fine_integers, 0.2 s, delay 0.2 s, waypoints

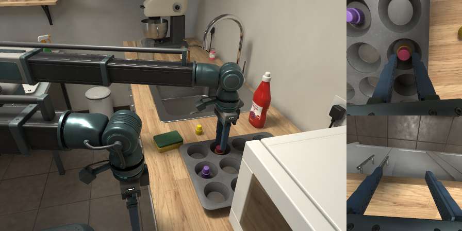R 525 -303 55, 0 0 -100, 0 100 0, 80. L 829 -112 55, 0 0 -100, 0 100 0, 28. Camera 537 -662 559, 19 81 -55, 97 -23 0
52532,-30266,5520,1,-31397,-17,8000,82907,-11207,5490,4,-31415,-58,2772

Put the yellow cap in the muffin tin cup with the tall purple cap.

52544,-30268,6001,1,-31405,-2,8000,82917,-11230,5971,0,-31406,-4,2772
